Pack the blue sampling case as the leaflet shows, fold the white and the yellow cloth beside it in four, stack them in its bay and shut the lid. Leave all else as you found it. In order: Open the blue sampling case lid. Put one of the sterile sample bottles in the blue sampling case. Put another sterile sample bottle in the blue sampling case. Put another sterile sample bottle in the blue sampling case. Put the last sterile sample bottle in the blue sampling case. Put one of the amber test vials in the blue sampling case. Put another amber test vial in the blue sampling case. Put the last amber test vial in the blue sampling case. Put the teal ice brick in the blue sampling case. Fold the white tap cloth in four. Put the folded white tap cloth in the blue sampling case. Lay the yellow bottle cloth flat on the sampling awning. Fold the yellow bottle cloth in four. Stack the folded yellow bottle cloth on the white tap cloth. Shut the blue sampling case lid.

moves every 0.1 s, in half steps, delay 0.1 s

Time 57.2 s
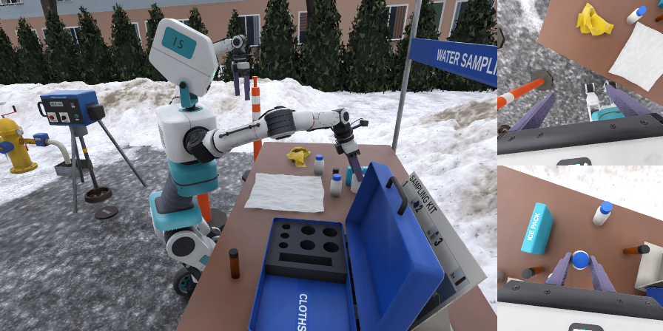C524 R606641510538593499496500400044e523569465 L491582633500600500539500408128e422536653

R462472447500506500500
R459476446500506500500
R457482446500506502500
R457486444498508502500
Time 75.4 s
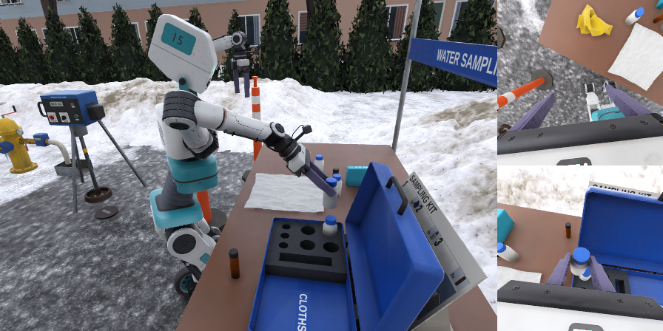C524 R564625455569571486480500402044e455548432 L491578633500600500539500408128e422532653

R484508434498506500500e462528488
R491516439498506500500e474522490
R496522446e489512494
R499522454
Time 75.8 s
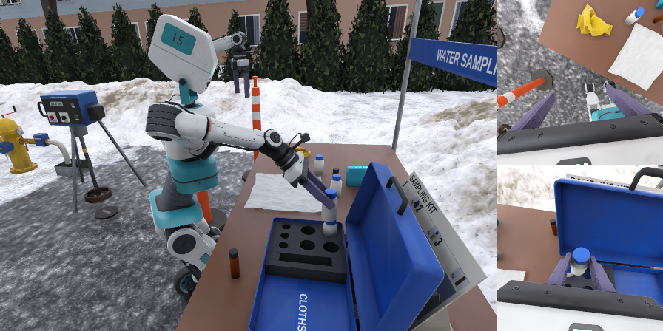C524 R560627440569571484476501403044e446554429 L491578633500600500539500408128e422532653

R500520464500502500500
R502516471500504500500
R501512480
R500506490
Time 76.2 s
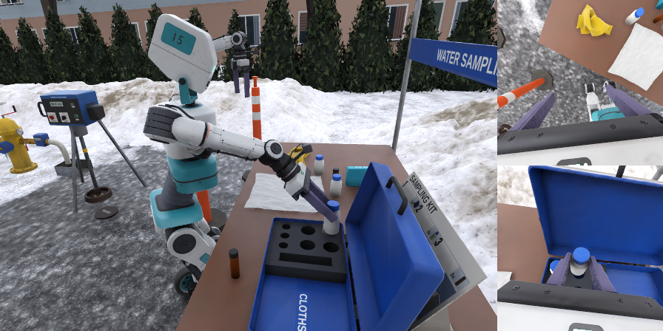C524 R560632432569571482475501403044e446555429 L491578633500600500539500408128e422532653

hold
hold
R500502500
R500506500
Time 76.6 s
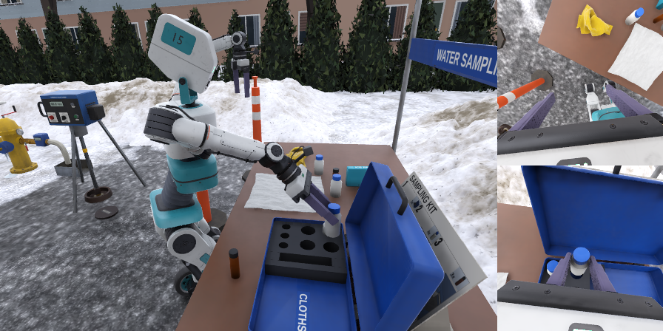C524 R560633430569571482474500403044e446555428 L491578633500600500539500408128e422532653

R500510500
R500512502
R500512502
R500510500
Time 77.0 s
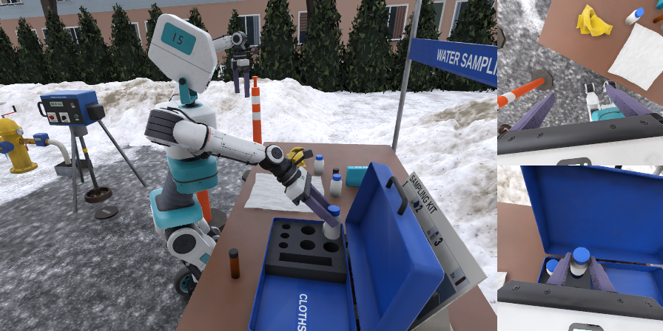C524 R560635431569571482474500403044e447556428 L491578633500600500539500408128e422532653

R500510498
R498512500
R498512500
R500510500
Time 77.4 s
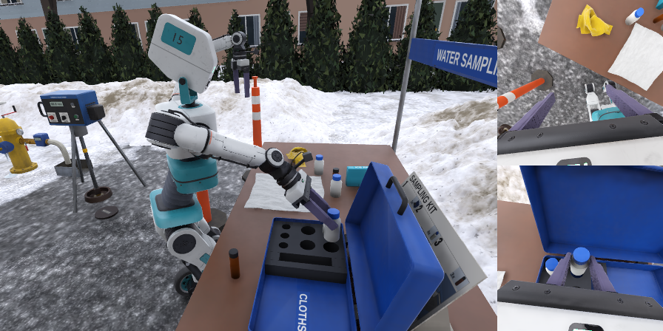C524 R560637431569571482474500403044e447558427 L491578633500600500539500408128e422532653

R500510500
R500512500
R500512500
R500510500
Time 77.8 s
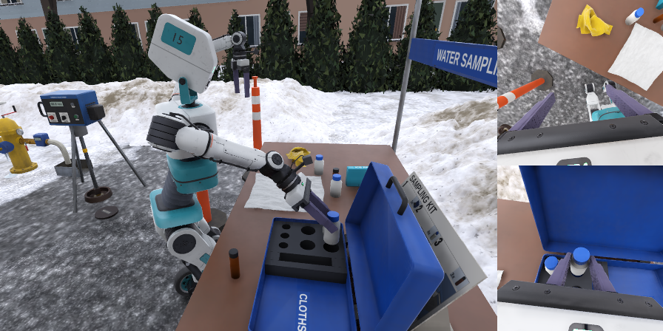C524 R560640431569571482474500403044e448560426 L491578633500600500539500408128e422532653

R498510500
R498512500
R500512500
R500510500
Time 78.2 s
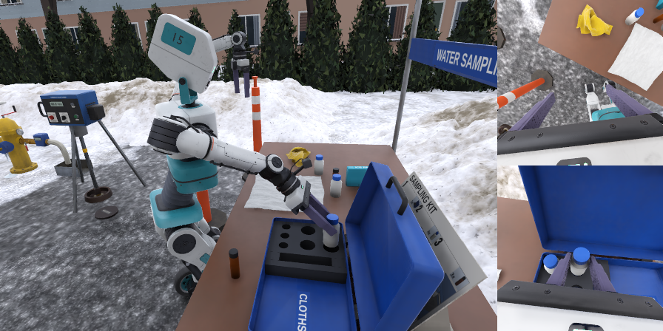C524 R560642431568571482474500403044e448561425 L491578633500600500539500408128e422532653

R500510500
R500510500
R500510498
R500512498
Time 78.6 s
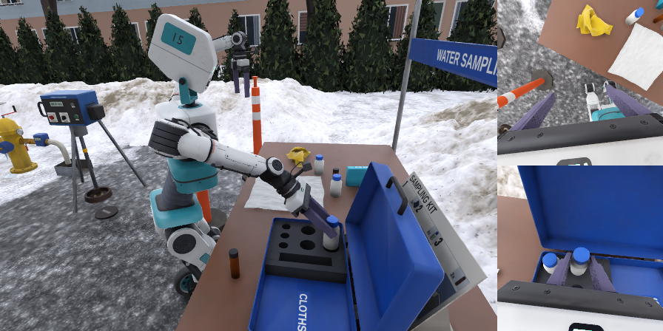C524 R560644431569571482474500403044e449563424 L491578633500600500539500408128e422532653

R500512500
R500510502
R500510500
R498512500
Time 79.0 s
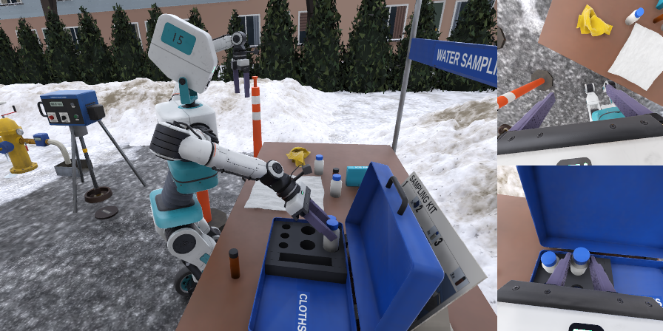C524 R560647430569570482474500403044e450564424 L491578633500600500539500408128e422532653

R498512500
R498512500
R498512500
R498512500
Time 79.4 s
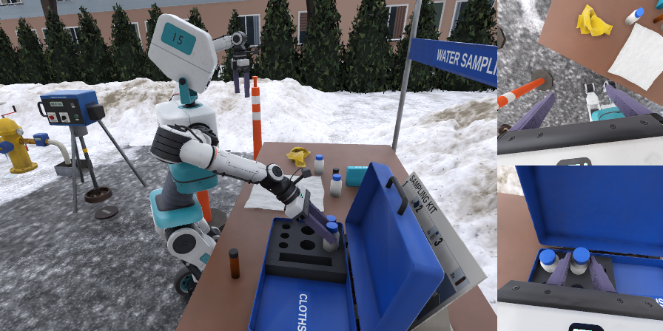C524 R560650430569570482474500403044e450566423 L491578633500600500539500408128e422532653

R498512500
R498512500
R498512500
R498510500
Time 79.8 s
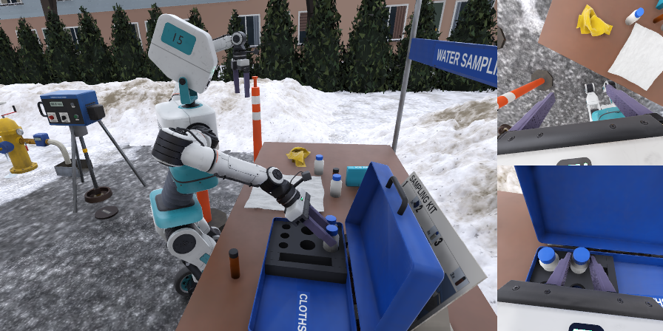C524 R560652430569570482474500403044e451568422 L491578633500600500539500408128e422532653

R498510500
R498512500
R498512502
R498510502
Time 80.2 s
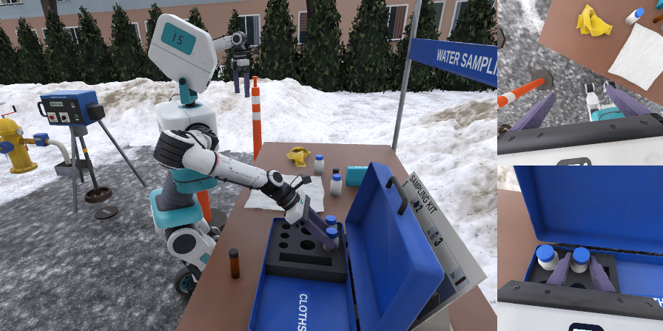C524 R560655430569570482474500403044e452569422 L491578633500600500539500408128e422532653

R498506500
hold
hold
R498500500500500502510
hold
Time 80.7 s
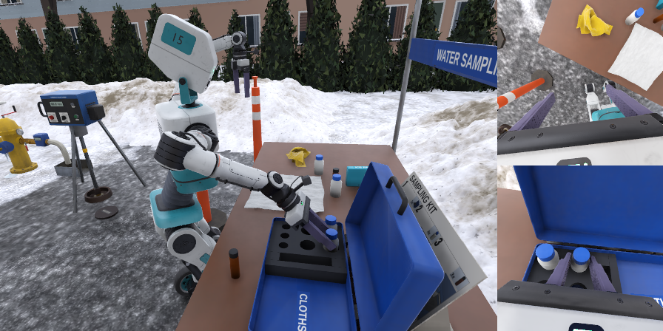C524 R560656431569570482474500403044e452570421 L491578633500600500539500408128e422532653

R498500500500500500500
hold
hold
hold
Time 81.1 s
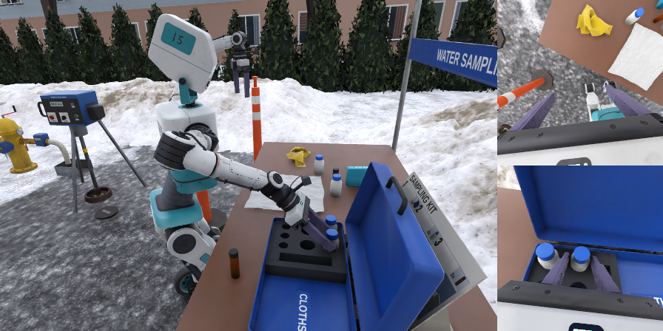C524 R560656431569571482474500403054e452570421 L491578633500600500539500408128e422532653

R494488501
R488472502
R483456505
R481446509
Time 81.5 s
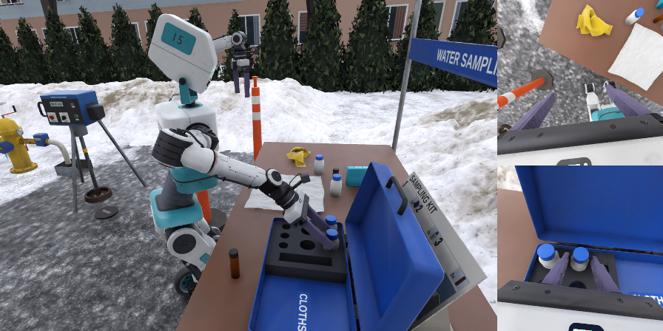C524 R558653431569571482474500403054e450568422 L491578632500600500539500408128e422532653

R481438521501496506500e476444530
R485434535502492510500e488430538
R495440557502492512500e503440532
R503450572502492512500e511480508
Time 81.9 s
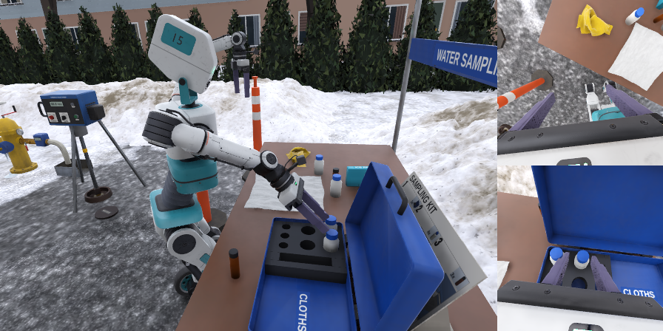C524 R554639435566573484477500403054e445555429 L491578632500600500539500408128e422532653

R510470581504490514500e529506493
R517484586504488514500
R526494589502488512500
R532498588502488510500
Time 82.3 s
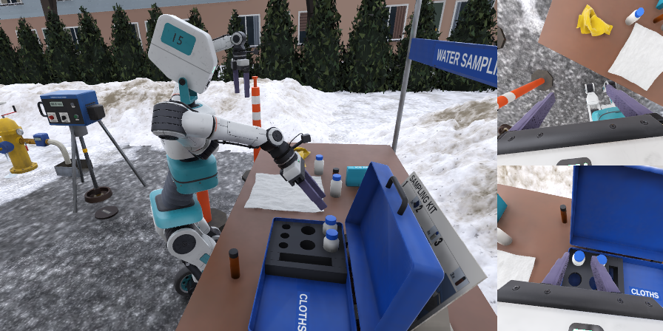C524 R556632453559580490484500401054e452553429 L491578632500600500539500408128e422532653

R535502586501486508500
R537502583501486508500
R539500585501486508500e594526508
R541500583501488508500e594520518
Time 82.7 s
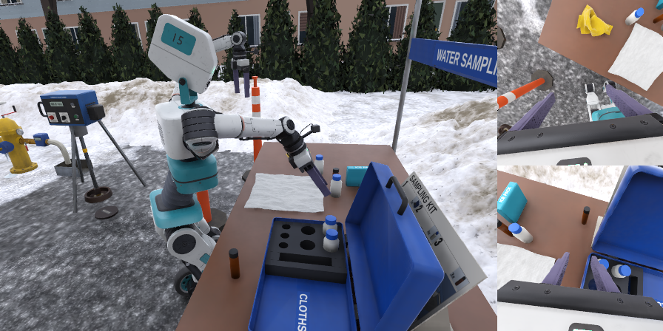C524 R564632472554584496494499400054e471558428 L491578633500600500539500408128e422532653

R538498579501488508500e585510527
R538498575501488508500e571486540
R538500577501488508500e567472552
R541500583501486508500e565466565
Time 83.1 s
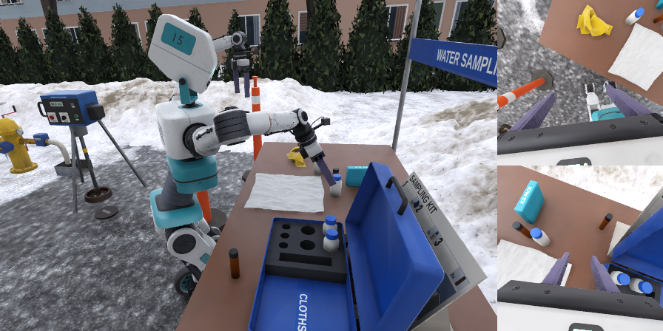C524 R572632489547588500502499400054e491559434 L491578632500600500539500408128e422532653

R541502585501486508500
R540504587501486508500
R539514583501486508500
R536526577501486506500
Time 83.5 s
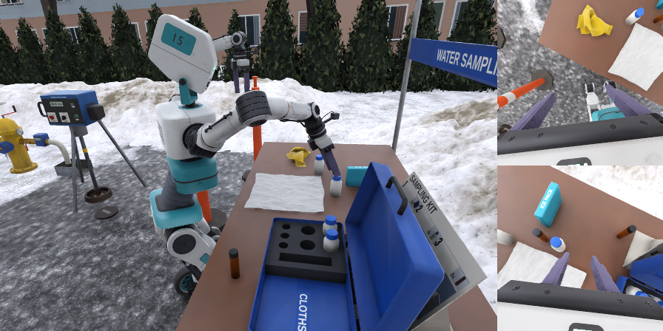C524 R580633505541591504510499401054e505552451 L491578633500600500539500408128e422532653

R533532568501488506500
R527532557499490504500
R521526543500494502500e532516538
R517518532500496502500e527526518
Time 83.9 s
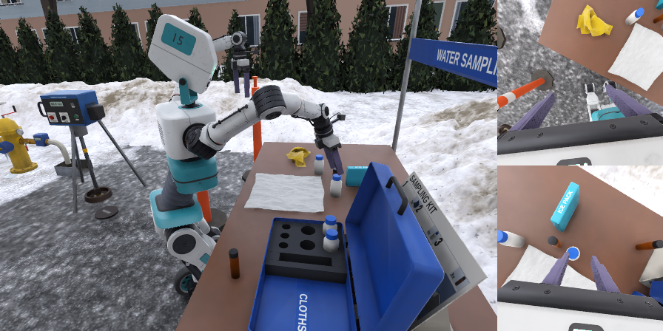C524 R588639522534594507520499402054e516552465 L491578633500600500539500408128e422532653

R511510517500496502500
hold
R500500502
hold
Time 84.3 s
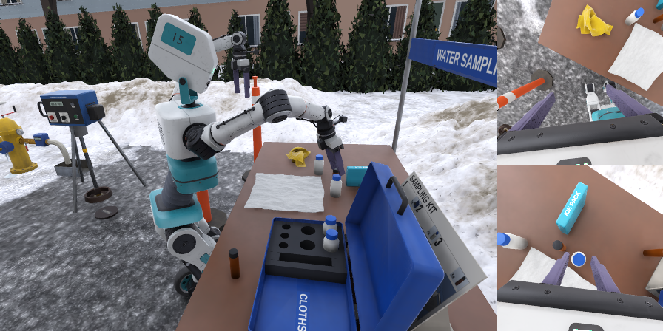C524 R590642526533594507522500403054e520556468 L491578633500600500539500408128e422532653

R500500500500500500508
R500508500
R500520500
R500532500
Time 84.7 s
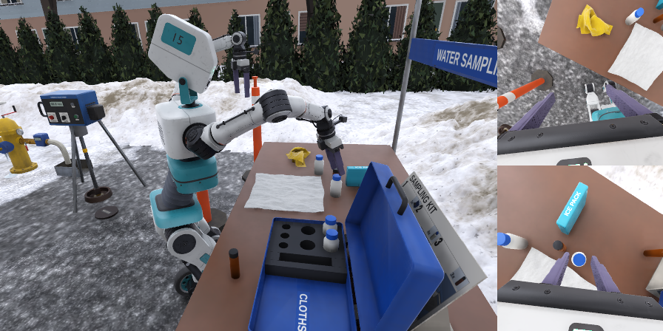C524 R590643526533594508522500403054e520556468 L491578633500600500539500408128e422532653

R500536502
R498538500
R498540500500500498500
R500536500
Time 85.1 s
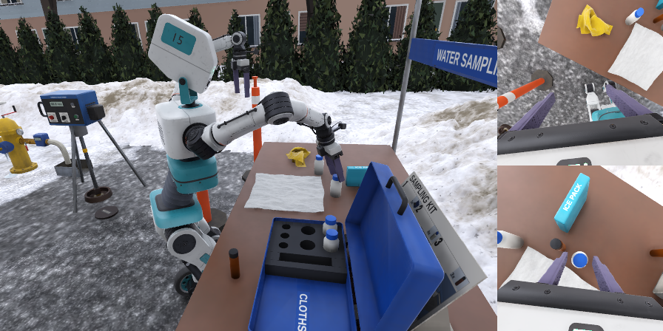C524 R590651527533594507522500403062e522558470 L491578633500600500539500408128e422532653

R500530500
R500520500
hold
hold
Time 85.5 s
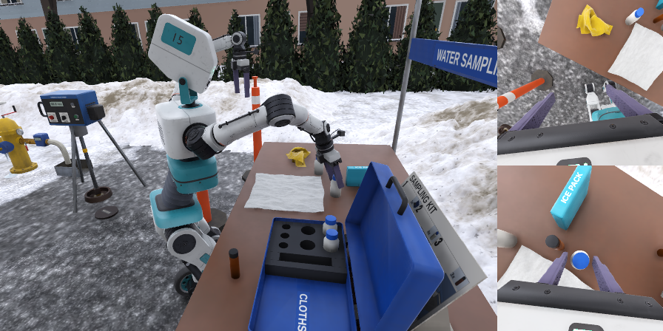C524 R590657526533594507522500403062e523560471 L491578633500600500539500408128e422532653

R500500502502500500496
hold
R500500500500500500496
hold
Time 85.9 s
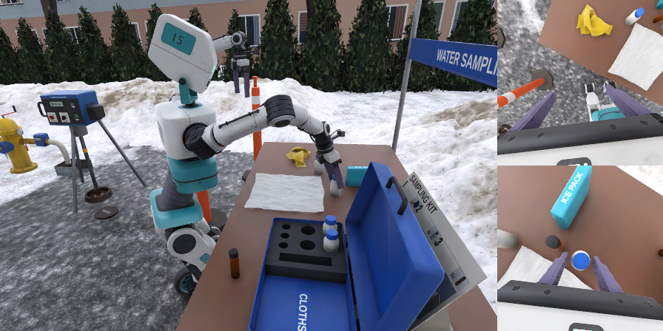C524 R590657527534594508522500403062e523560471 L491578633500600500539500408128e422532653

R500500500500500500496
hold
hold
hold
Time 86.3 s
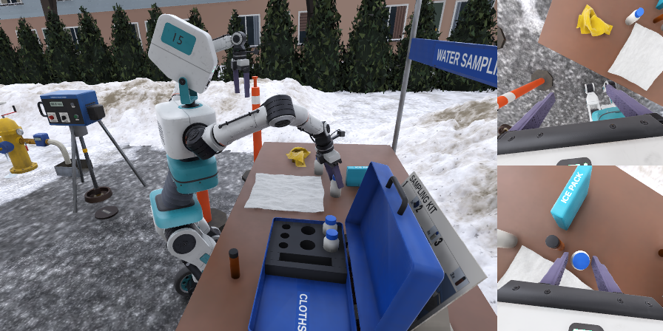C524 R590657527534594508522500403056e523560471 L491578633500600500539500408128e422532653

R500500500500500500496
hold
R500500500500500500496
hold
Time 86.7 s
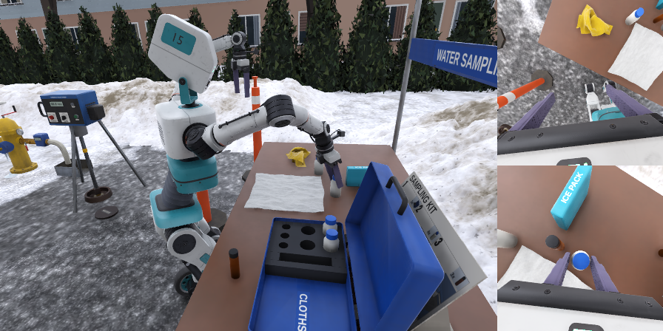C524 R590657527534594508522500403046e523560471 L491578633500600500539500408128e422532653

R500500500500500500496
hold
R500500500500500500496
hold
R500500500500500500496
hold
R500500500500500500505
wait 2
R500490500
R498478498
R498468498
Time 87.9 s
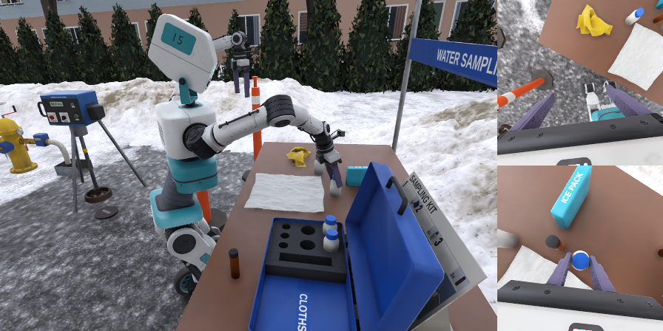C524 R590657527534594508522500403044e523560470 L491578633500600500539500408128e422532653

R498462498
R493456493498502500500
R486450488498504500500
R476454475500506500500e474486465
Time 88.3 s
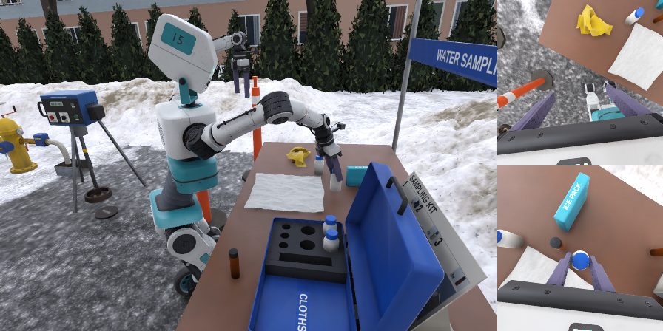C524 R589648526534594507522500402044e520557468 L491578633500600500539500408128e422532653

R466464461500508500500
R459472454500510500500
R456476450500508502500
R458480448500506502500
